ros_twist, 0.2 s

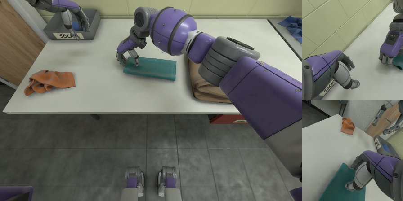R 592 105 829, -2 -7 -100, 19 98 -7, 50, tips 15 15 124, 21 79 125, 4 79 125, -12 79 122. L 629 282 962, 0 0 -100, -94 34 0, 43, tips 15 -18 125, 21 -76 126, 4 -75 126, -12 -76 122. Base. Head 0 62. Camera 163 0 1252, 47 0 -88, 0 -100 0

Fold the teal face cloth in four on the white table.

right_twist: {linear: {x: -0.004, y: -0.004, z: 0.001}, angular: {x: 0.00, y: 0.00, z: 0.00}}
right_gripper: {position: 0.050}
right_thumb: {thumb_x: 0.000, thumb_y: 0.000, thumb_z: 0.000}
right_index: {index_x: 0.000, index_y: 0.000, index_z: 0.000}
right_middle: {middle_x: 0.000, middle_y: 0.000, middle_z: 0.000}
right_ring: {ring_x: 0.000, ring_y: 0.000, ring_z: 0.000}
left_twist: {linear: {x: 0.000, y: 0.000, z: 0.000}, angular: {x: 0.00, y: 0.00, z: 0.00}}
left_gripper: {position: 0.043}
left_thumb: {thumb_x: 0.000, thumb_y: 0.000, thumb_z: 0.000}
left_index: {index_x: 0.000, index_y: 0.000, index_z: 0.000}
left_middle: {middle_x: 0.000, middle_y: 0.000, middle_z: 0.000}
left_ring: {ring_x: 0.000, ring_y: 0.000, ring_z: 0.000}
cmd_vel: {linear: {x: 0.000, y: 0.000}, angular: {z: 0.00}}
head: {pan: 0.00, tilt: 0.00}
